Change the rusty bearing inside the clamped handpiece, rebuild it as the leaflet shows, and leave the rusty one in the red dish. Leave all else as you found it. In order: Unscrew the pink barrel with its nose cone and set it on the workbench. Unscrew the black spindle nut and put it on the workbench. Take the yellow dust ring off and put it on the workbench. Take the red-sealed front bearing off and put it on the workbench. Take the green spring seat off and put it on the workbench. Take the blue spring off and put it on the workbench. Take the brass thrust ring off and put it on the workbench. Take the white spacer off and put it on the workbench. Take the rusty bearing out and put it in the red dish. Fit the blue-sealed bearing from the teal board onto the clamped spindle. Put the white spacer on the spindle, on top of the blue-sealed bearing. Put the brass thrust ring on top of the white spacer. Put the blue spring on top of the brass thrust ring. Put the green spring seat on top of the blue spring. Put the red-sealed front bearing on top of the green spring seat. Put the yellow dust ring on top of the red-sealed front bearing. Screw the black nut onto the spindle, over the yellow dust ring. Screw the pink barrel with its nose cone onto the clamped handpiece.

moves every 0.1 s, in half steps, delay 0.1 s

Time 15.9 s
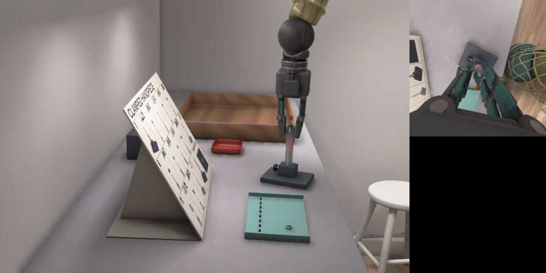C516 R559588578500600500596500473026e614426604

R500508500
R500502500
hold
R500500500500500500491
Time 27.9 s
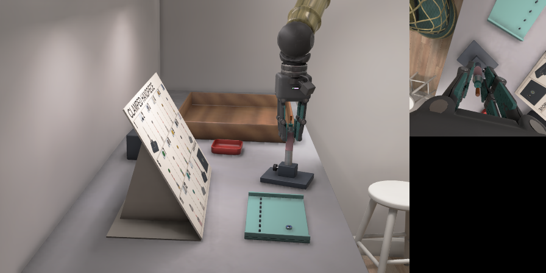C516 R559590578500600500400500505024e612466663

R500500500500602500500
R500498500500604500500e498462467
R499498498500604500500
R502500499500606500500e500460460
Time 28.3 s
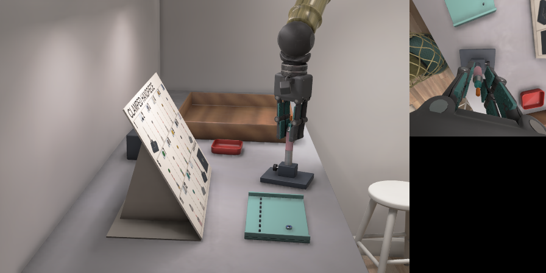C516 R559589578500600500426500567024e612459657

R499498498501606502500e501458456
R499498498501608502500
R501500497500610500500e500452441
R501498497500612500500
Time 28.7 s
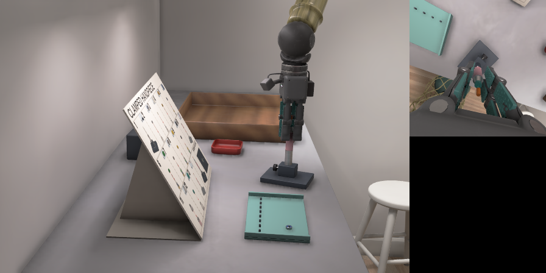C516 R559590578500600500509500600024e612449647

R500498500500612500500e500450429
R500498500500612500500e500454427
R499500498500610500485e499454418
R499498498501582502500e501466437
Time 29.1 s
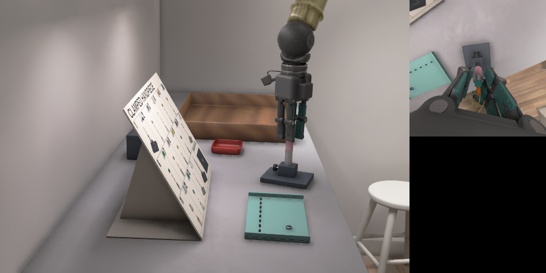C516 R559590578500600500581500558024e612438631

R499498498501536502500
hold
hold
R499498498500468500494
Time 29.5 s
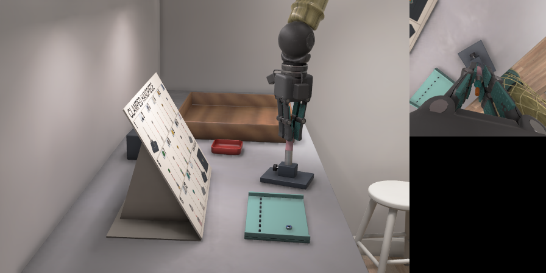C516 R559590578500600500594500535014e612434623

R499498498500422500500e500530561
R499498498499394498500e499548584
R500498500499388498500e501556590
R501498497500386500500
